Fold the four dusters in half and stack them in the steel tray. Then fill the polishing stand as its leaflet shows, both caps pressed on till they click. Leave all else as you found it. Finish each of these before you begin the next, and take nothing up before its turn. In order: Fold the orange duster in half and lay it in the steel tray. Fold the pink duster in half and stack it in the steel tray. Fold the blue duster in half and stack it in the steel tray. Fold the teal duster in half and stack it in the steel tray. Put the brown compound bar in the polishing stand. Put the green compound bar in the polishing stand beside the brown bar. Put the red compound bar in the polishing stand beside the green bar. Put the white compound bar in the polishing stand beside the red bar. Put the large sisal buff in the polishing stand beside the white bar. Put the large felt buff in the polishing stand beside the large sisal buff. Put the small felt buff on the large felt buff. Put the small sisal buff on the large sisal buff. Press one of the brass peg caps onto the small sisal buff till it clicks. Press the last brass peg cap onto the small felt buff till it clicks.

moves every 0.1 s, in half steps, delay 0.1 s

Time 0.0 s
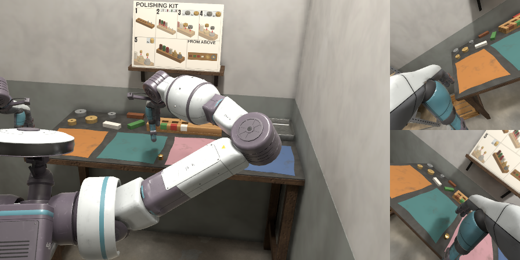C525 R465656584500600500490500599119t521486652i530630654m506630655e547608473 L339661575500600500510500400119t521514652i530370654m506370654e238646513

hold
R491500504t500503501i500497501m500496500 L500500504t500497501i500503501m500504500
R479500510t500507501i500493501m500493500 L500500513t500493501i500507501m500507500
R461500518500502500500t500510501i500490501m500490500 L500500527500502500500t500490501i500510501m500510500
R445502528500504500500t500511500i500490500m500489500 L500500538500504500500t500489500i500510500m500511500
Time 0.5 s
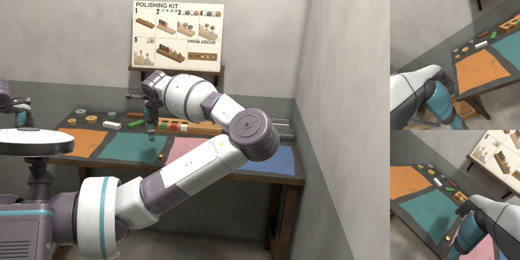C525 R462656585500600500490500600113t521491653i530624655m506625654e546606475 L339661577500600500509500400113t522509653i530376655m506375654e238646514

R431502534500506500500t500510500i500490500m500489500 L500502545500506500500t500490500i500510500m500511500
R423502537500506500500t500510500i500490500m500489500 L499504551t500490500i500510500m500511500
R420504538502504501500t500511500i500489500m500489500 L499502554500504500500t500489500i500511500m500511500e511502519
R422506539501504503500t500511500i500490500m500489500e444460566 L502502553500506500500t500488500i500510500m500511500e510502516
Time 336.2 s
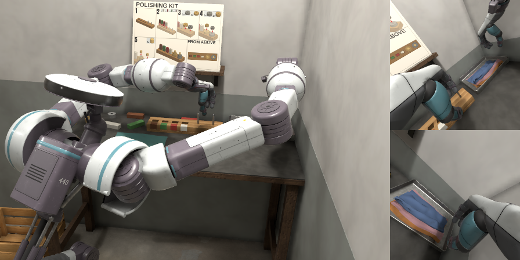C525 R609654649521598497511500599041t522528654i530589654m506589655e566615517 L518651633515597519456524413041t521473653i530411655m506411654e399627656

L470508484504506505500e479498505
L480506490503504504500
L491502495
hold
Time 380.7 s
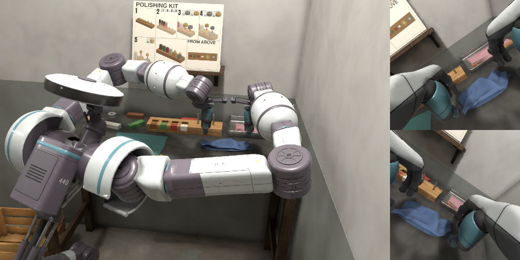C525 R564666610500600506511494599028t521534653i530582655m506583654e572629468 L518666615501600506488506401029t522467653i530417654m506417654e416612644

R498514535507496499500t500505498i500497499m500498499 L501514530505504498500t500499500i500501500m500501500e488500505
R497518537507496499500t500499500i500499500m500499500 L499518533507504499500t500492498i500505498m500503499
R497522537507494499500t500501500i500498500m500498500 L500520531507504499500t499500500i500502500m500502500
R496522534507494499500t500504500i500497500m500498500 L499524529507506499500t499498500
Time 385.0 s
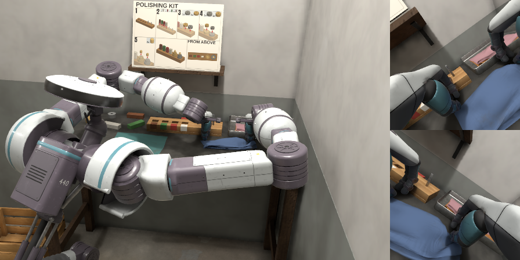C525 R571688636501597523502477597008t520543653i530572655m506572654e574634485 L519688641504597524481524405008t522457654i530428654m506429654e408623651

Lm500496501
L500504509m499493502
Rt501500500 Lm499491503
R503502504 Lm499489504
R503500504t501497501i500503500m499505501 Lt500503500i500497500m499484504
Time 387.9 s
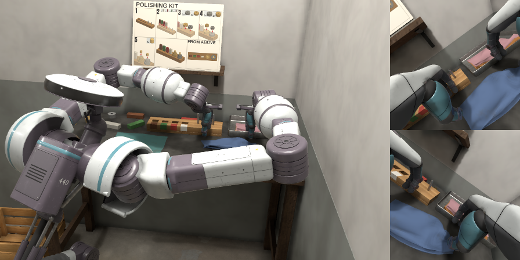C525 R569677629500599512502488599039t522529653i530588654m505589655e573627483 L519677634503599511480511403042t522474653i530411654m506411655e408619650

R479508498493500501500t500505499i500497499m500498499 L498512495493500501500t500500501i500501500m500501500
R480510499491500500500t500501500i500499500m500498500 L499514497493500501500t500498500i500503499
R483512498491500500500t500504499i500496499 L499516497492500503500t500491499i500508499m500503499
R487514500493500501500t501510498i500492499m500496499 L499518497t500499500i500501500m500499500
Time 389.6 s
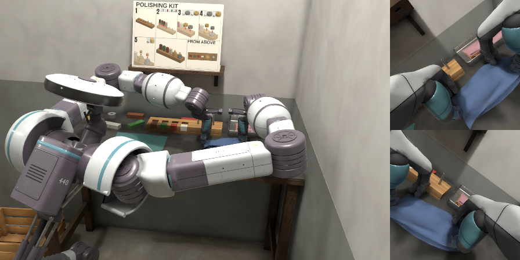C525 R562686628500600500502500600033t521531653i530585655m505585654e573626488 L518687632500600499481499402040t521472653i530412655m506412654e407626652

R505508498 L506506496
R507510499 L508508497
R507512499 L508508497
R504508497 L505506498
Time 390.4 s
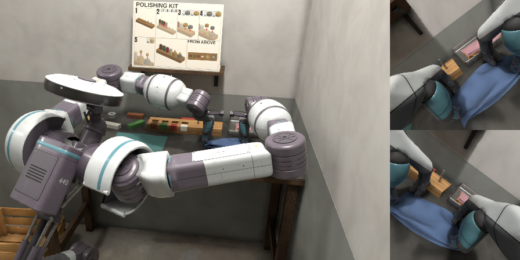C525 R563689627500600500502500600033t521531653i530585655m505585654e573627488 L520689631500600499481499402039t521472653i530412655m506412654e409627652

hold
R502504501m501500501
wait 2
R500504500t500499501
hold
Ri500500501 Lt500501500
Rt500501500m500498500 Lt500498500i500503500m500502500
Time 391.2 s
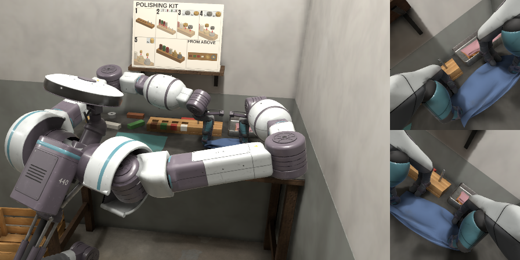C525 R563689627500600500502500600033t521531653i530585654m506585655e573627488 L520689631500600499481499402039t521472653i530412655m506412654e409627652

Rt500505500i500496501m499494500 Lt500495500i500506500m500505500
Rt500506500i500494500 L500504500i500506500
Ri500493500m500494500 Lt500495500i500506500m500505500
Rt500505499i500492499m500494499 Lt500495500i500506500m500505500
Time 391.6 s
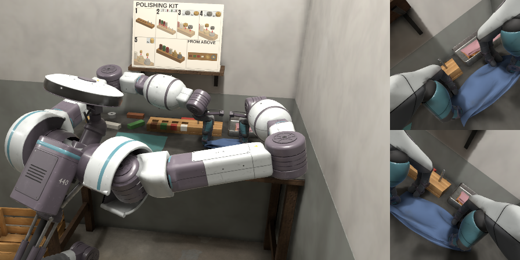C525 R563689627500600501502499600025t522536654i530581655m505581655e573627488 L520689631500600499481499402032t521470653i530418655m506416654e409627652

Rt500505499i500493499m500494499 Lt500494500i500506500m500505500
Rt500505500i500493500m500494500 Lt500494500i500506500m500505500
Ri500494500m500495500 Lt501493499i500507499m500505500
Rt500503500i500494500m500495500 L501504503t501498499i500507499m500505500
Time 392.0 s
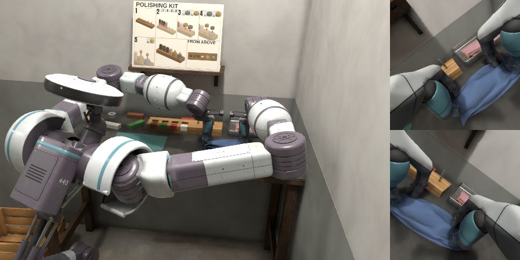C525 R563689627500600501502499600013t522541653i530574655m506575655e573627488 L520689631500600499481499402023t521467654i530425655m506422654e409627652

R500506500t500505500i500493499m500493499 Li500506500m500505500
Rt500505500i500493500m500498500 L502504501i500504500m500505500
Rt500505500i500494500m500499499 Li500505500m500505500
R503504499t500506499i500494499 Li500506500m500505500
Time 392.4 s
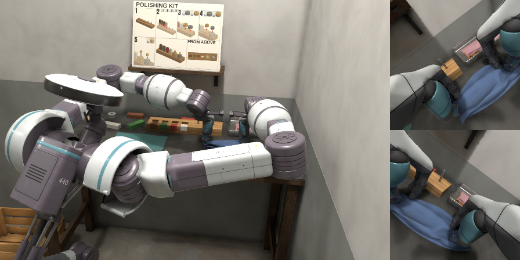C525 R563689628500600501502499600005t522544654i530567656m505572655e573627488 L520689631500600499481499402016t521466653i530431655m506429655e409627652

Rt500507499i500494498 Lm500505500
Rt500507499i500496499 Li500506499m500505500
Rt500506498i499494498m500499500 L500506500m500505500
Rt501514495i499488496m501496499 Lm500505500
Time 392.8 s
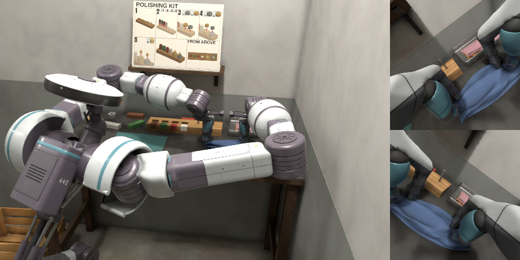C525 R563689627500600500502500600002t521546654i530566656m505572654e573627488 L520689631500600499481499402010t521466653i530436655m506435655e409627652

Rt502522492i499483493m501493497 L500504500t501494499i499504498m500501499
Rt503523491i499482492m501493497 Lt501485497i499510496m500503498
Ri498482493 Lt502478495i499514495m500504497
R500504500t502522492 Lt502479494i499513495m500505497
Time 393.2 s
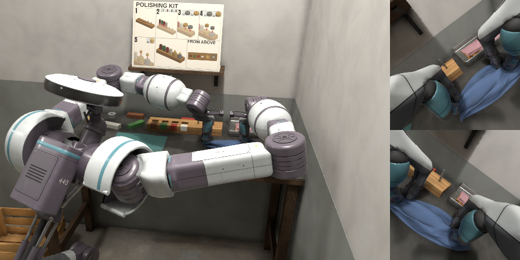C525 R563689627500600500502500600000t522548653i531565656m506569653e573627488 L520689631500600499481499402001t521460652i530440654m506438653e409627652

Li499514494m500504498
Lt502483495m501504499
Lt503482494
Rt504523492 Lt503481494m500504499
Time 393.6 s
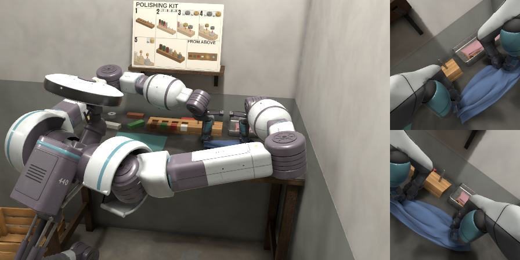C525 R563689627500600500502500600000t520547653i528565655m506567653e573627488 L520689631500600499481499402000t521457652i530440654m506442652e409627652

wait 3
Rm500496499
R503504499
hold
Rt504524491
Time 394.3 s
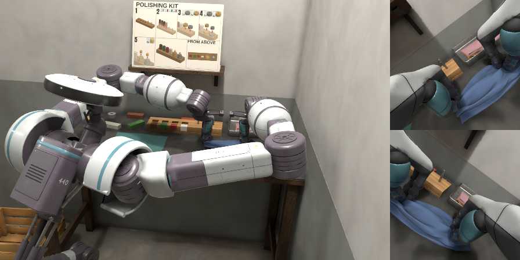C525 R563689627500600500502500600000t520547654i528565655m506567653e573627488 L520689631500600499481499402000t521456652i530439654m505443652e409627652

R502504501
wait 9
R502502501498502499500 L501500498
R503498499 L501496498
R503490499 L500490500
R501484498 L500484500501502498500
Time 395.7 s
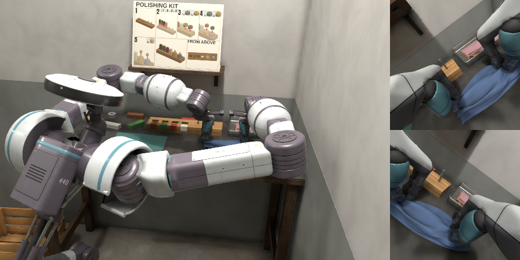C525 R563689627500600500502500600000t520547653i528565655m506567653e573627488 L520688631500600499481499402000t521456652i530439654m505443652e409627652

R498478499 L501480498503502499500
R498476499 L499478497
R501474498503500499500 L500476496502500501500
R500476496 L500476496503500499500
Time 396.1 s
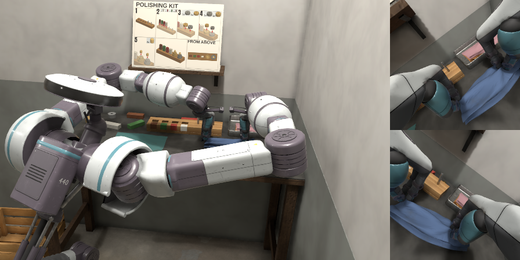C525 R563684627500600500503500600000t520547653i528565655m506567653e573625488 L520684631500600501480501402000t521456652i530439654m505443652e409625652

R499476493503500499500 L499476493503500499500
R499476493503500499500 L499476493503500499500e504480493
R499476493504500500500 L499476493504500500500
R500478491 L499476493
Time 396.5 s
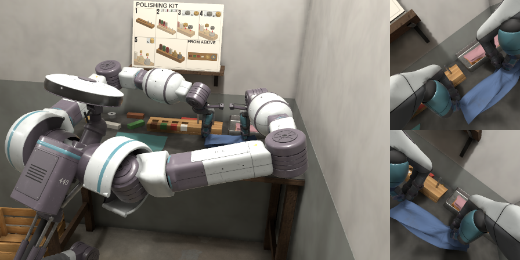C525 R563679626501600502503498600000t520547653i528565655m506567653e573624485 L520679630501600503480503402000t521456652i530439654m505443652e409622651

R500480491502500501500 L500480491503500499500
R499482493502500501500 L499484493
R499486493 L498488495
R500490496 L499490497502500501500
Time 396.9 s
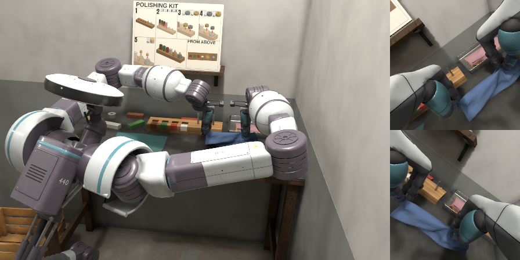C525 R563675624500600504503496600000t520547653i528565655m506567653e572624483 L520674628501600505480505402000t521456652i530439654m505443652e409619650

hold
R500500500
hold
hold
hold
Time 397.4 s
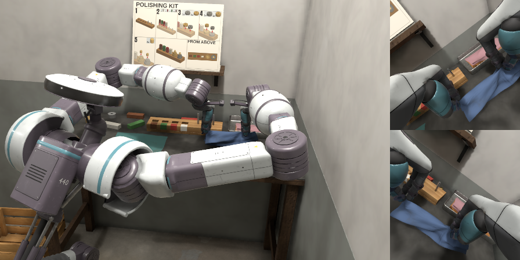C525 R563674624500600504503496600000t520547653i528565655m506567653e572624482 L519673628501600506480506402000t521456652i530439654m505443652e410618649

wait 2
R499496497 L500496496
R497490492 L498490490
R498482486503500499500 L498482486
R498476481 L498476483
R498472477 L498472479e505480491
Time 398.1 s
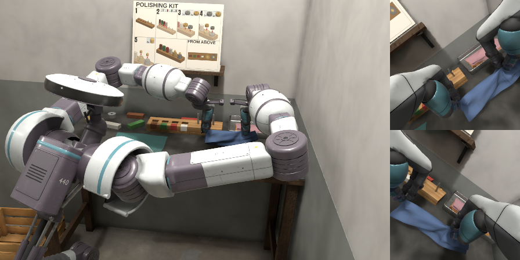C525 R563672622501600505503495600000t520547653i528565655m506567653e572624480 L519672626501600506480506402000t521456652i530439654m505443652e410617649

R498470474e499504479 L498470477e501474489
R498468474e499506479 L498468477
R498468474 L497468476
R497466476 L497468476498500499500
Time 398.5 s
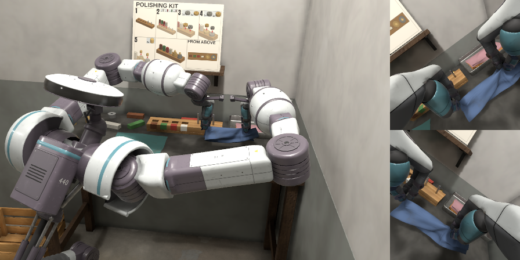C525 R562665617501600505503495600000t520547653i528565655m506567653e572624475 L519665621501600506480506402000t521456652i530439654m505443652e411612647

R497468476 L497468476
R497468476 L497466476
R498468474 L498468477
R498470477 L498472479
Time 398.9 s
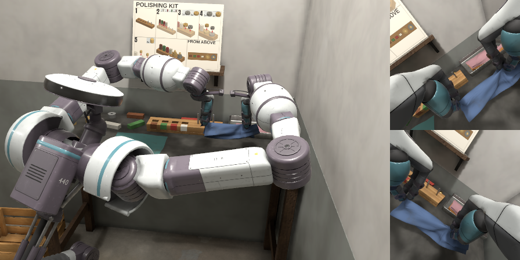C525 R561658612501600505503495600000t520547653i528565655m506567653e571624471 L518658616502600505480505402000t521456652i530439654m505443652e412609645

R498476481 L498476481
R498482486 L498482486
R498488490 L500488491
R500494496 L500494496
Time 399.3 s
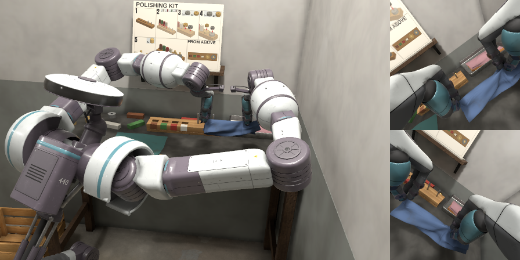C525 R561653607501600506503494600000t520547653i528565655m506567653e570624467 L517653612501600505480505402000t521456652i530439654m505443652e413606643

R501498498
hold
hold
R500500500502500501500
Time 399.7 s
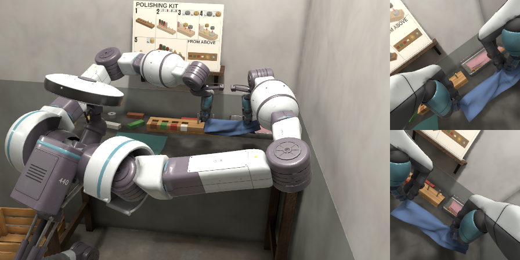C525 R561652607501600505503495600000t520547653i528565655m506567653e570624467 L517652612501600505480505402000t521456652i530439654m505443652e413606643

hold
hold
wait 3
Rt504522492i501483493m500497498
Rt502508496i501497498m500506500
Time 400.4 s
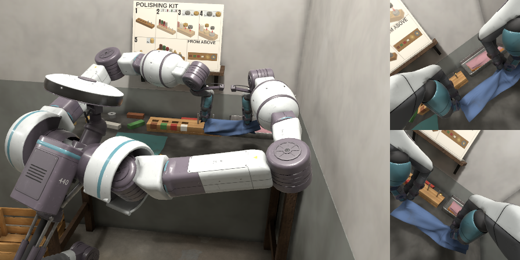C525 R561652607500600506503494600000t520547653i528565655m506567653e570624467 L517652612501600505480505402000t521456652i530439654m505443652e413606643

Rt501488499i501516500m500517501
Rt500476500i499525500m500520501
Rt501473501i500525500m500519502
Rt500483501i500517499m500512501
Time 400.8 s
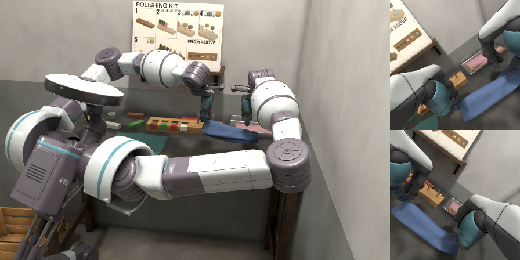C525 R561652607500600506503494600030t521533653i530582656m506584654e570624467 L517652612501600505480505402000t521456652i530439654m505443652e413606643

Rt500494500i500507499
hold
Rt500501500
hold
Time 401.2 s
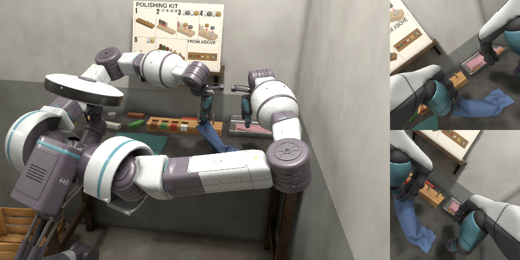C525 R561652607500600506503494600050t521522653i530593655m506593655e570624467 L517652612501600505480505402000t521456652i530439654m505443652e413606643

hold
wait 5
R504498500 L500494500
R508496497498502499500 L501486498
R513492496499502497500 L499478497500502500500
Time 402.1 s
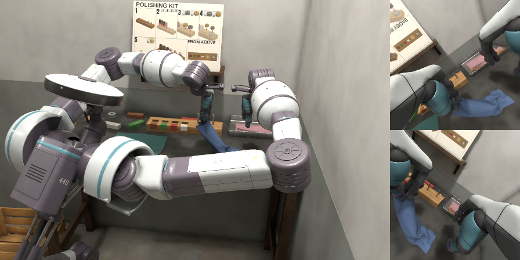C525 R562652607500600506503494600050t521523653i530593655m506593655e570624467 L517651612501600505480505402000t521456652i530439654m505443652e413605643

R518488496500504496500 L500472496497504501500e494484495
R522488493500504496500 L500466496497506501500e492480494
R524492492497504496500 L501462494497508501500
R525496490498504495500 L501460494500510500500
